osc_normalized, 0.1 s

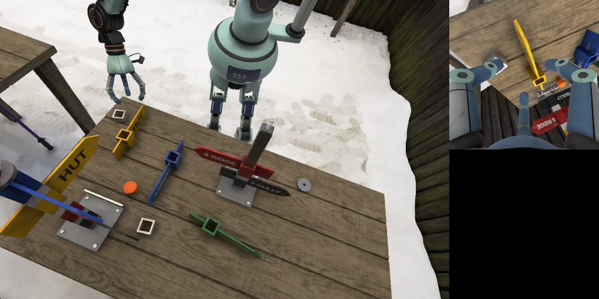R 253 -447 120, 41 12 -90, 82 39 42, 72, tips 0 -44 147, 38 22 147, -38 22 147. Base. Camera 812 -154 727, -51 11 -86, -1 99 13

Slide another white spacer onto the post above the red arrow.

[-0.076, -0.093, -0.044, 0.023, 0.011, -0.167, -0.02, 0.000, 0.000, 0.000, 0.000, 0.000, 0.000, 0.000, 0.000, 0.000, 0.000, 0.000, 0.000]
